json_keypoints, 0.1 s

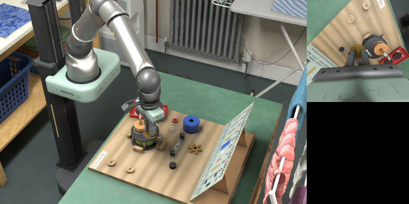R 531 -317 149, 1 0 -100, -86 52 -1, 19. Camera 992 -1269 1190, -32 69 -65, 91 42 -1
{"arm": {"points": [530.6, -316.3, 268.5, 548.1, -326.7, 148.6, 514.4, -306.4, 148.4]}}

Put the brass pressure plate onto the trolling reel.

{"arm": {"points": [500.6, -290.9, 302.5, 516.7, -300.5, 182.5, 484.8, -281.3, 182.5]}}
